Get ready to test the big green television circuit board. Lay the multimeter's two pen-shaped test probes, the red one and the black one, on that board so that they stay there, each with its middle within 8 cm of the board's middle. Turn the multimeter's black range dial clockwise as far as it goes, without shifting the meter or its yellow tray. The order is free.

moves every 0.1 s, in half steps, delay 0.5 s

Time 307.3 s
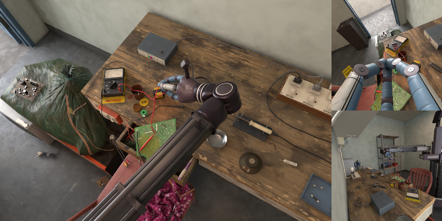C561 R479687375423541548560572535000t500494648i505504648m494505648e509661327

hold
hold
hold
hold
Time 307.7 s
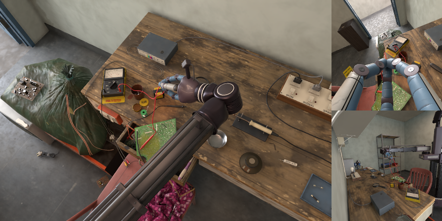C561 R479686375422540549559572536000t500494648i505504648m494505648e510661327

R502498498
R505498495
R511496492500500502500
R517494490502500502500
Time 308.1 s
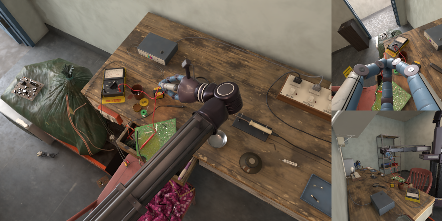C561 R479686375422540549559572536000t500494648i505504648m494505648e510661327

R519492489503500504500
R521492489
R521492489503500504500
R521492489
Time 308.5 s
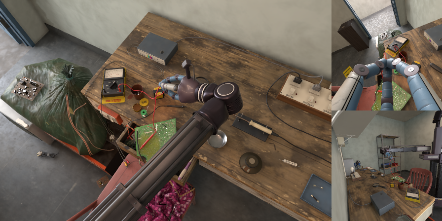C561 R479686374422540549559572536000t500494648i505504648m494505648e510661327

R520492487503500504500
R522492487
R522492487503500504500
R523492489503500504500
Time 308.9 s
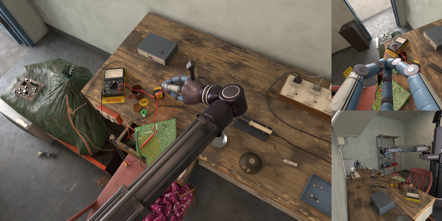C561 R482685373422538549558573536000t500494648i505504648m494505648e513661325

R521492489503500504500
R521492491503500504500
R523492491
R523492491503500504500
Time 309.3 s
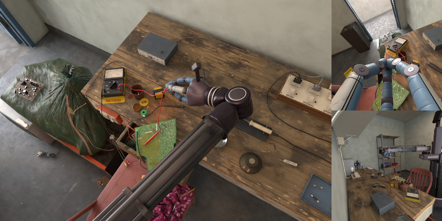C561 R486684371421536550557574537000t500494648i505504648m494505648e517661323

R523490493503500504500
R523490493503500504500
R523492493503500504500
R521492493
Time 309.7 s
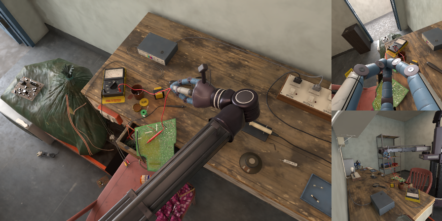C561 R490682369420534550555574538000t500494648i505504648m494505648e520661321

R518494496501500504500
R514494498
R510496499500500502500
R508496499
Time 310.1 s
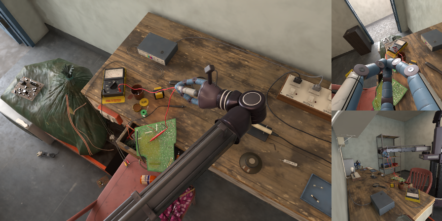C561 R493681368420531551554575539000t500494648i505504648m494505648e524661320

hold
hold
hold
hold
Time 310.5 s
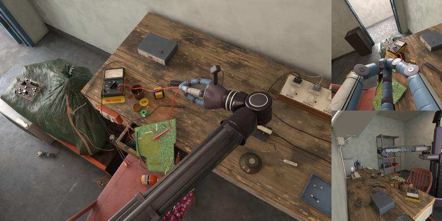C561 R497680367419529551552576540000t500494648i505504648m494505648e528661319

hold
hold
hold
hold
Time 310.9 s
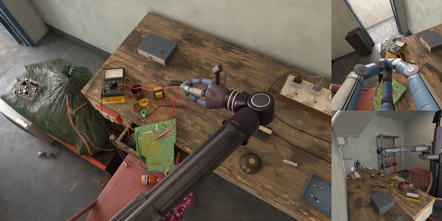C561 R498679367419529551552576540000t500495648i505504648m494505648e529661319

hold
R498502500
R496504503500500498500
R493508507499500496500
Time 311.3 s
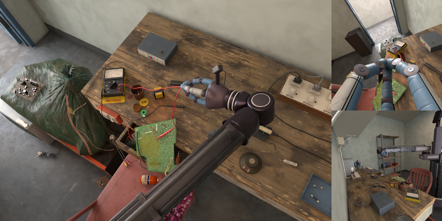C561 R498679367419529551552576540000t500495648i505504648m494505648e529661319

R491512511497500494500
R492516513497500492500
R490518513497502490500
R490518513497502490500
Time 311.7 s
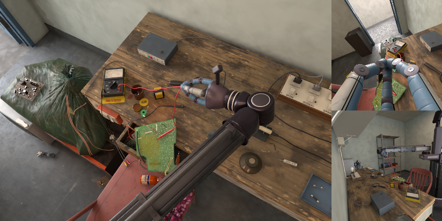C561 R498679367419529551552576540000t500495648i505504648m494505648e529661319

R490518515499504490500
R494518515498504488500
R494520515498504488500
R494520515498504488500
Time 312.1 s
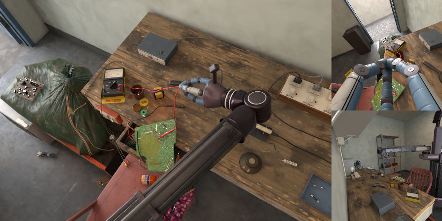C561 R496682369420533550555574539000t500495648i505504648m494505648e527661321

R494518515498506488500
R494518517498506488500
R496518517498508488500
R498518516498508488500
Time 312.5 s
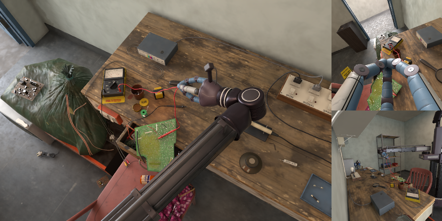C561 R495685371423538552560571537000t500495648i505504648m494505648e524661322

R502520514498510486500
R504520514500510486500
R506520511500510486500
R506518511498508486500
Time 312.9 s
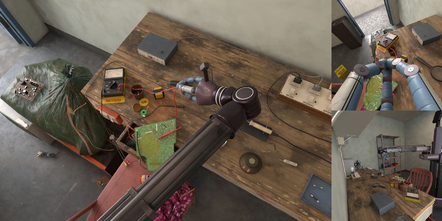C561 R494688374428543554566567534000t500495648i505504648m494505648e521661324

R505518509498508486500
R505516509498508488500
R505512507499508490500
R503508506
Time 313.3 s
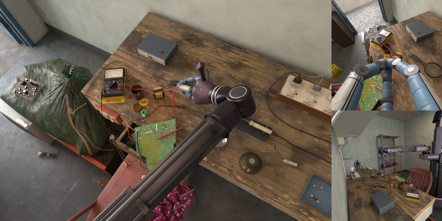C561 R494692377434549557572562530000t500495648i505504648m494505648e517661324

R503506504499504494500
hold
R500502502500500498500
hold
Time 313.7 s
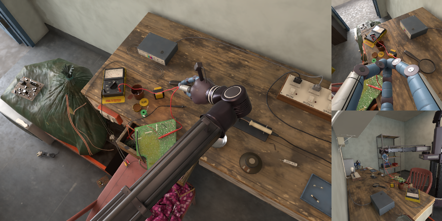C561 R495695379441554560578557526000t500495648i505504648m494505648e514661324

hold
hold
hold
hold
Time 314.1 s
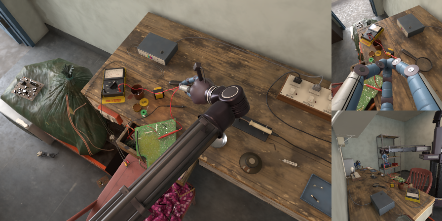C561 R496696379444556561580554524000t500495648i505504648m494505648e513661324

hold
hold
hold
R498498500
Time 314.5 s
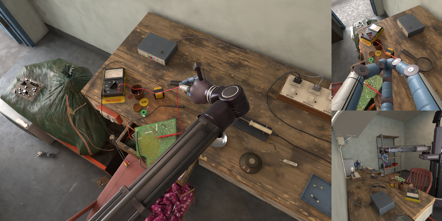C561 R496696379443556560580554525000t500495648i505504648m494505648e513661324

R494496503502500502500
R489492506503500504500
R483490510504500503500
R480488513504500503500
R478488513504500503500
R478488513505500505500
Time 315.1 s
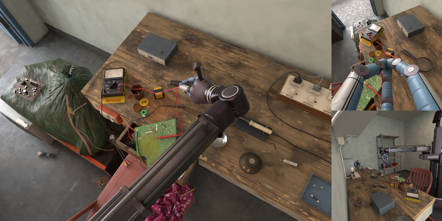C561 R496696379443556561580554525000t500495648i505504648m494505648e513661325

R480488513505500505500
R480488513
R478490513504500503500
R476490513504500503500
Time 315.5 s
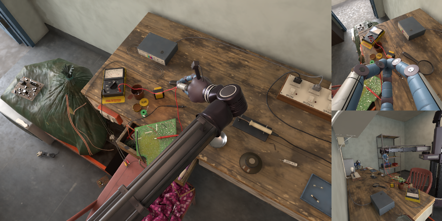C561 R493694381442554562579555526000t500495648i505504648m494505648e511661325

R476492513504500503500
R475492511
R475492511503500504500
R475492511503500504500
